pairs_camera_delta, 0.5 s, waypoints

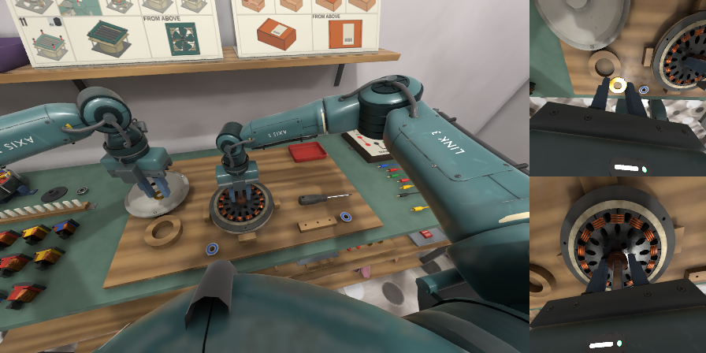R -75 62 551, 0 71 70, 98 -15 16, 36. L -265 39 439, 0 71 70, 100 -1 1, 28. Base. Camera 517, 0 -71 -70

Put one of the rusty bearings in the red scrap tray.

R: position x=+0 y=-9 z=-9 grip=-13 | L: position x=+0 y=+0 z=+0 grip=-9
